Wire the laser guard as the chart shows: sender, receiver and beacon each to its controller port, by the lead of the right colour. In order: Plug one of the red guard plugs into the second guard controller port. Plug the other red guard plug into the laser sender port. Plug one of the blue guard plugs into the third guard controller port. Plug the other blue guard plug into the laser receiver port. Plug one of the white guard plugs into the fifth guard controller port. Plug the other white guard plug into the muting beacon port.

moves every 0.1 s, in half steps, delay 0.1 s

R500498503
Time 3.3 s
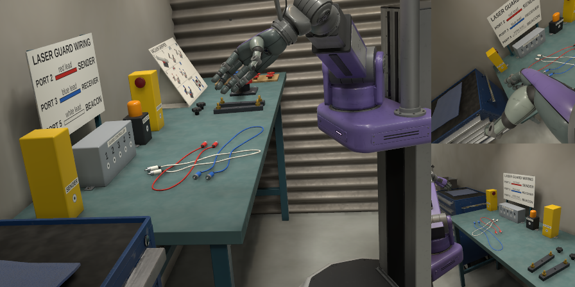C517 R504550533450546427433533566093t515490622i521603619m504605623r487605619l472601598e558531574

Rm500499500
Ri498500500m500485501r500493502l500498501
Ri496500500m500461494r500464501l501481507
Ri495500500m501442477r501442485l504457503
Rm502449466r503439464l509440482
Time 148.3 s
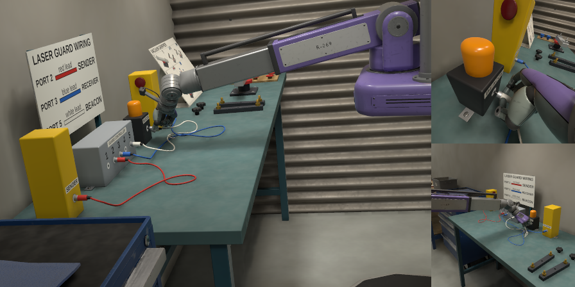C517 R432624707455589503508501600000t518537603i519560604m507533570r492528564l483531556e480575673

R496496502
R496498502
hold
hold
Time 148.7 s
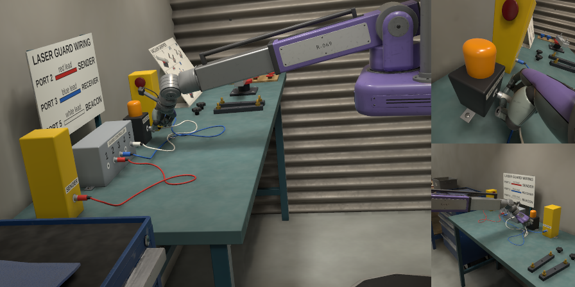C517 R431624707455589503508501600000t517537603i519560604m507533570r492528564l483531556e479575673

hold
R497498500t503514492i503485491m500500501l500500502
R494498500t504518489i504482488
R492498500t504519489l500500501
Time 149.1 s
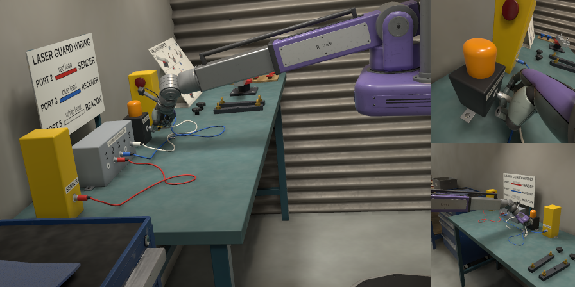C517 R431624707455589503508501600000t517537603i519560604m507533570r492528564l483531556e479575673

R490498502m500500499
R489500501t504519488
R486500501
R485500502
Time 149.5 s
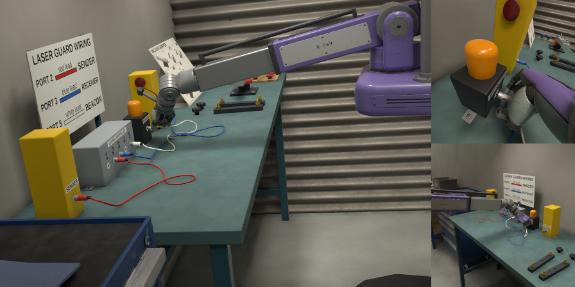C517 R430624707455589503508501600000t515537603i519559604m507533570r492528564l483531556e478575673

R485500502
R483500501
R483500501
R483502501
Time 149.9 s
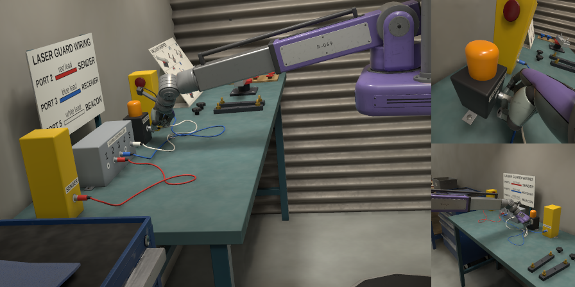C517 R430623707455589503508501600000t514537603i519559603m507533570r492528564l483531556e477576673

hold
R490502499
R496502499
R497502497
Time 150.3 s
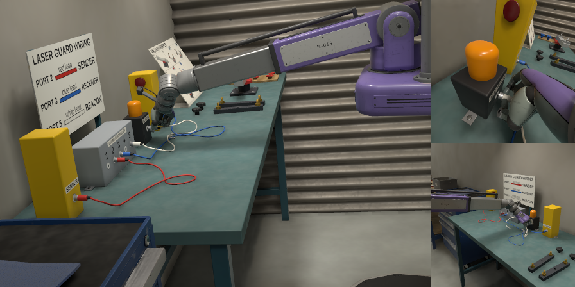C517 R430623707454589503508501600000t514537603i519559603m507533570r492528564l483531556e477576673

hold
hold
R500498500500500500500
hold
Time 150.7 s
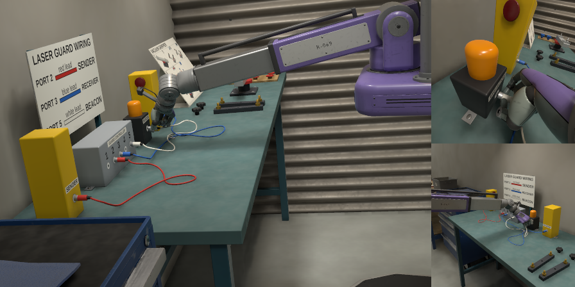C517 R430623707455589503508501600000t515537603i519559603m507533570r492528564l483531556e478575673

hold
hold
R501498501
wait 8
Rt502511494i502490494r500500499
Rt500501500i500499500r500500499
Rt500499500i500501500r499500500
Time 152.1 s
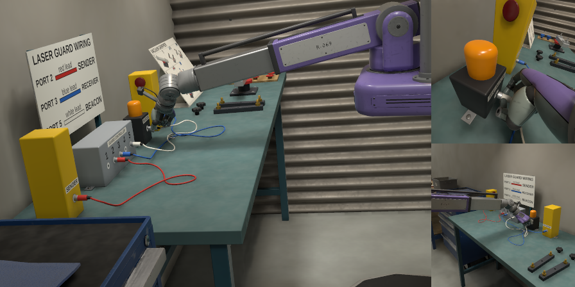C517 R430623707455589503508500600000t516537604i519559603m507533570r492528564l483531556e478575673

Rr499500500
Rt500499500r500500499
Rt501498500i500501500r501500500
Rt500495500i499504501
Rt501493501i499506501m500501507r500500504l500500506
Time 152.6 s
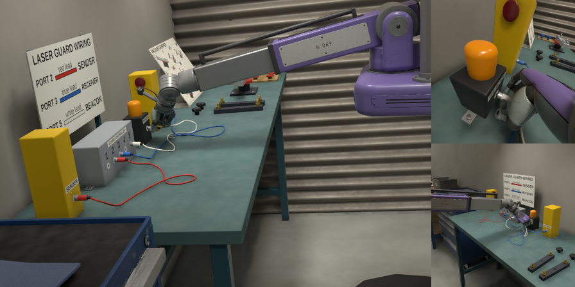C517 R430623707455589503508500600000t516534604i519562604m507533570r492528565l483531557e478575673

Rt501495500i499504501m500501506r499502509l500500505
Rt502498500m500502511l500501509
R503498500m500502506r499501505l500501505
R503500497500502500500t501501500m499503505r500501505l499501507
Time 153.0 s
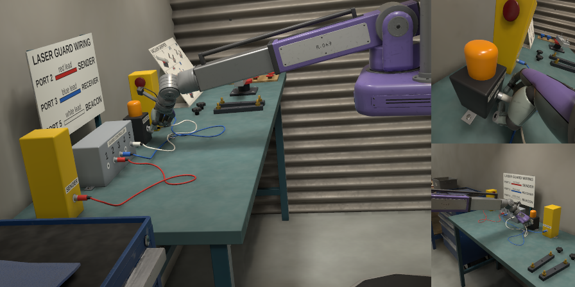C517 R430623707455589503508501600007t517529604i518566605m507534579r492530573l483531564e478575673

R504502496501504501500t500501500m499501503r500501503l500501506
R511500497500506503500m500501503r500501503l500500504
R518500498500506503500m500501503l500501502
R522500496502506504500m500501504
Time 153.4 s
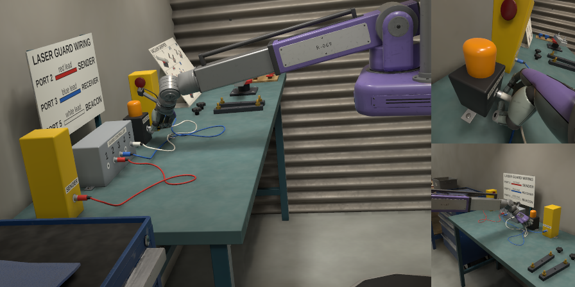C517 R431624706454589505511500599007t518529604i518566605m506536583r491531578l482532570e479576672

R522500496502506504500
R520498496502506504500
R517498499500506503500m500500501
R513500498500506503500m500500501
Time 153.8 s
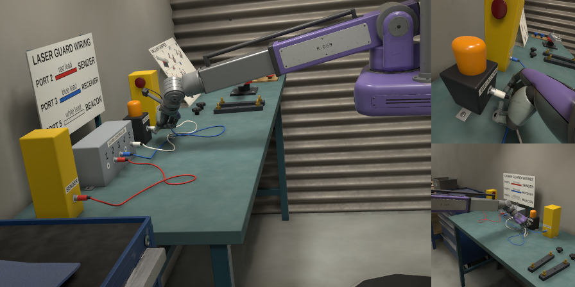C517 R435624706452587508515499599007t518530604i518566605m506536586r491531578l482532570e482577670

R508500500
R506498500
hold
Rt500503500i500497500
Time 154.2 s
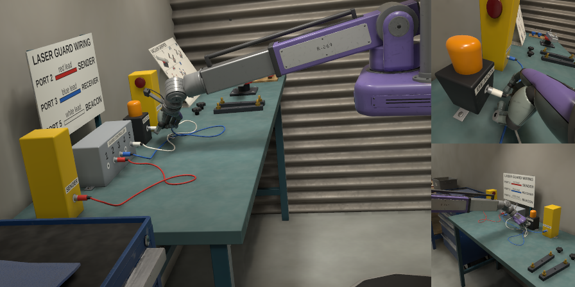C517 R436624705451587509517500599007t517530604i518566605m506536587r491531578l482532570e483577669

Rt500505500i501495499
hold
Ri501495499
Ri500495499
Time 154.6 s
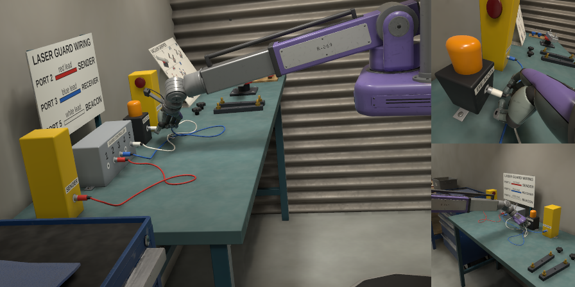C517 R436624705451587509517500599000t518534604i519562604m506536587r491531578l482532570e483577669

Rt500501500
Rt500502500i501495499
Rt500503500i500501500
Rt500504500i500501500
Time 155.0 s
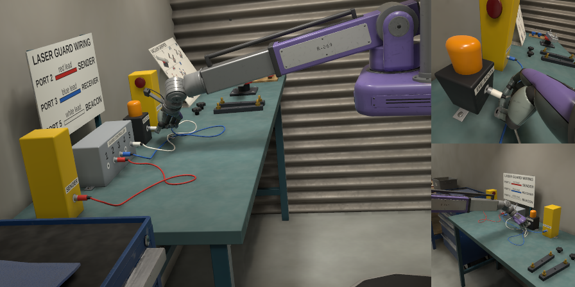C517 R436624705451587509517500599000t517536604i519557604m506536587r491531578l482532570e483577669

hold
Rt500503500
R501498501t500501498i500496498m500500499r500500499
Rt501504496i501494496m500498496r500499496l501499496
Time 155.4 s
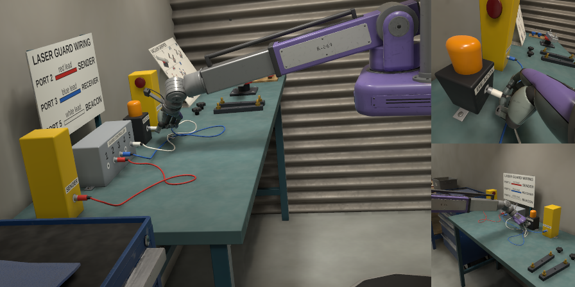C517 R436624705451587509517500599000t517539605i519559604m506536587r491531578l482532570e483577669

Rt501503497i501495497l502499496
Ri501495498m500498496r500499496
Rm500498496r500499496l502500496
Rt501505497m500498496r500499496l501499496
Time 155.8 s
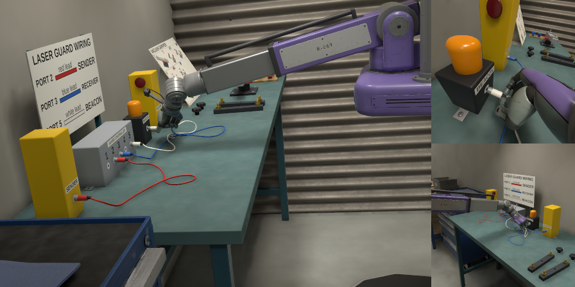C517 R436624705451587509517500599000t518538604i519557603m506534582r492530575l483531566e483577669

Ri501495497m500499496r500499496l501499496
Rt501506497m500499496r500499496l500499496
Rm500499496r500499496
Rm500499496r500499496l500500497
Rt501507496i501494497m500499496r500499496
R501496501m500500496r500500496l501501498
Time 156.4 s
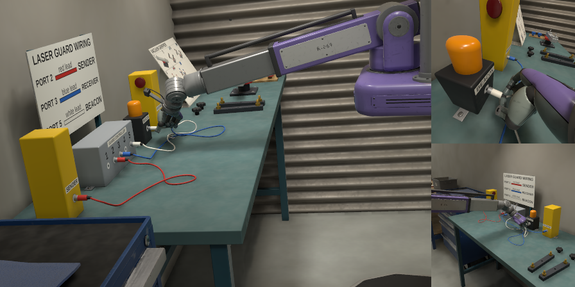C517 R436624705451587509517500599000t518538604i519557603m507532575r492528568l483530559e483577669

R502492504
R499492504t501508496m500500497r500500497
Ri501493496m500501498r500500497
R495498503t502510495i502492496
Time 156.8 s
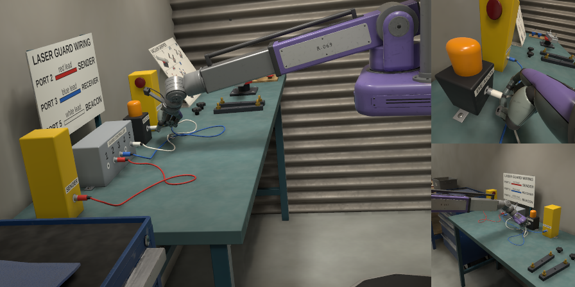C517 R436624706451587509517500599000t517538604i519556603m507532571r492528565l484531557e483576669

R492498503t502511494i502491495
R489498503i502491494l500500501
R485498502
R483498501t503511493
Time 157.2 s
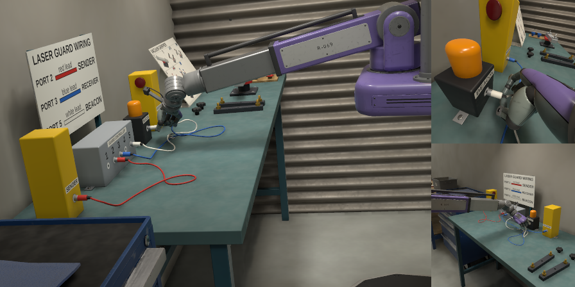C517 R436623706451587509517500599000t516539604i521556602m507533570r492528565l483531556e483576670

R483500501
R486500501
R486498501
R484498499
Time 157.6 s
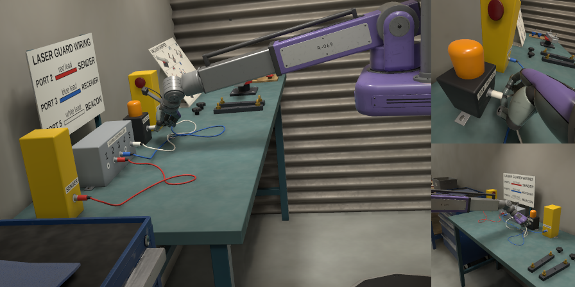C517 R434623707451587509517500598000t515539604i521556602m507533570r492528565l483531556e481577670

R482498500
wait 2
R490500499
R496500499
R496500499
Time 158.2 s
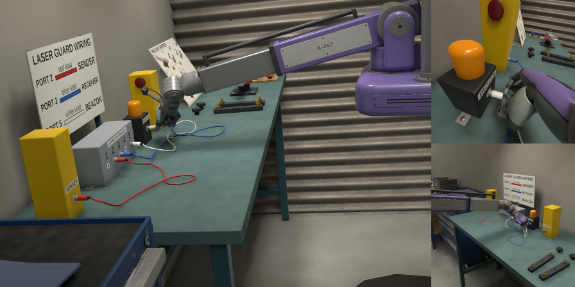C517 R434623707451587509518500598000t515539603i521556602m507533570r492528565l483531556e481577670

hold
hold
R500498497
R505498497
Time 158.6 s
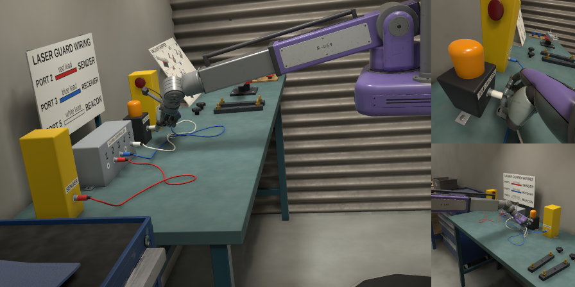C517 R434623706451587509517500598000t516539604i521556602m507533570r492528565l483531556e482577670

R507498498
hold
Rt501510494i500492496
Rt502511493i501491495
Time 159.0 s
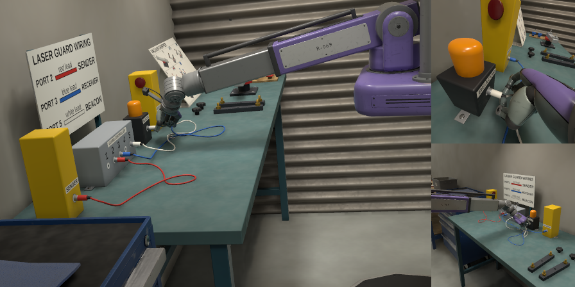C517 R435624706451587509517500599000t517539604i521556602m507533570r492528565l483531556e482577670

hold
hold
Rt502509494i502493496m500500501r500501499l500500502
Rt501503497i500500499m500501507r499501505l500501504
Rt501494499i499507502m500502513r499503508l500500510
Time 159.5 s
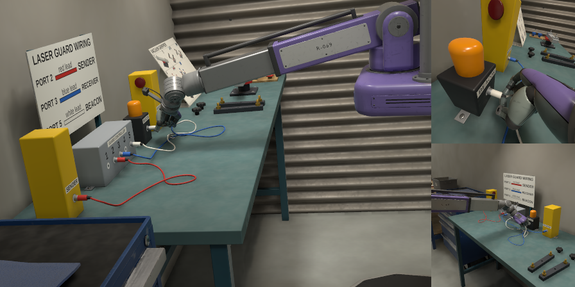C517 R435624706452587509517500599000t517539604i520556602m507533570r492528565l483531557e482576670

Rt499492501i497510502m500503511r499502510l499501513
Rt499491500i498509502m499504510r500502506
Rt500495501m499502506r500501503
R503498500i499501501r500500502
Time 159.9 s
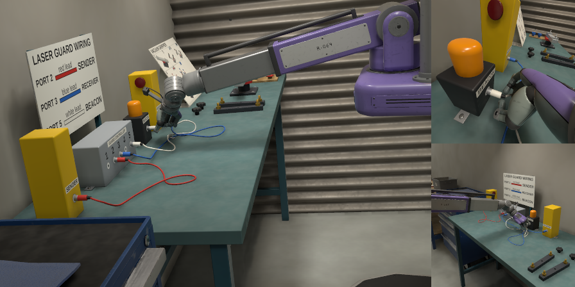C517 R435623706451587509517500599004t517531604i518565605m507536583r491531576l482532568e483576670

hold
R506492500i500499500
R508484500
R518468498t500497500i500503500
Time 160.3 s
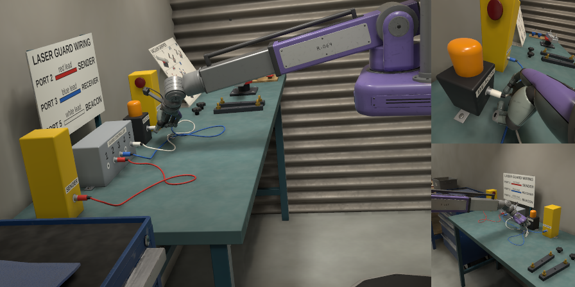C517 R435623706451587509517500599007t518529604i518566605m506536587r491531578l481532570e483576670

R531452496499500501500t499494500i499507500
R546436493500500503500t499491501i499510500
R559424491502500504500t498490502i498511500
R566416489500500506500t498488505i498510505
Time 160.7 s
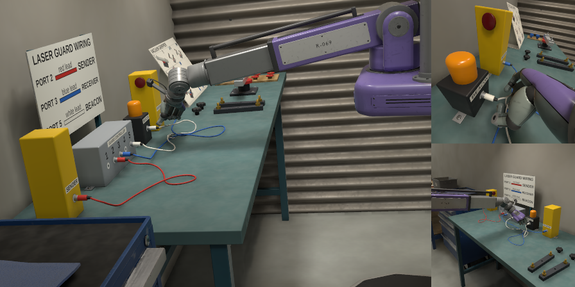C517 R441615705451587508517500599016t517524605i517572605m506536587r491531578l481532570e488569669

R569414489500500506500t498488509i498510510
R570414491t499489512i499510514
R569414489502500504500t500491511i500510511
R565420491500500506500t499490508i501510505
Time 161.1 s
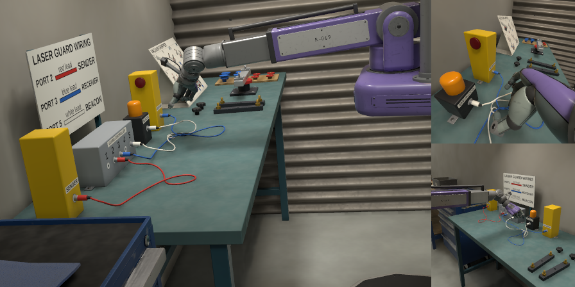C517 R453599703448585509517500599037t515509614i515586616m506536587r491531578l481532570e503556666

R559428491t500489504i501510500
R549442493500502503500t501488501i501509497
R537456495500500503500t502490500i500507498
R524472497500500503500t500494500
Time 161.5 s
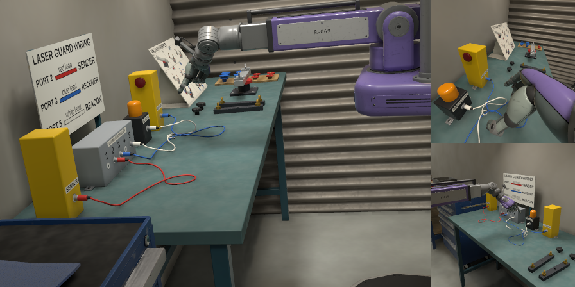C517 R465584701446583509517500599057t515496622i516599620m506536587r491531578l481532570e515545664

Ri500502499
hold
hold
hold
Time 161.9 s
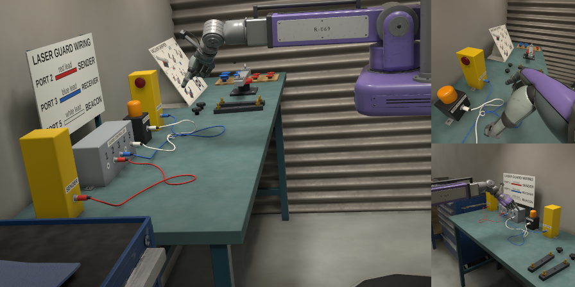C517 R468581700445583509517500599065t515490622i516603619m506536587r491531578l481532570e519542664

hold
hold
hold
hold
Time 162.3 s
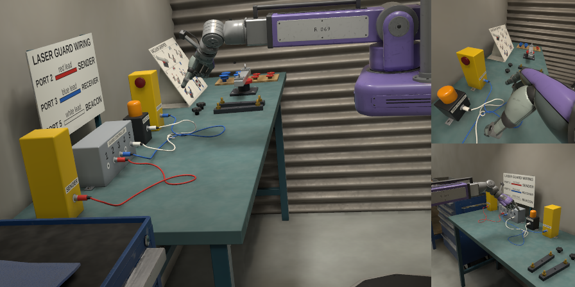C517 R467581700445583509517500599065t515490622i516603619m506536587r491531578l481532570e519542664

hold
hold
hold
hold
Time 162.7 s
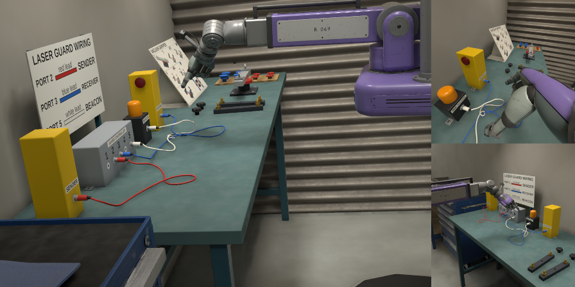C517 R467581700445583509517500599065t515490622i516603619m506536587r491531578l481532570e518542664

done
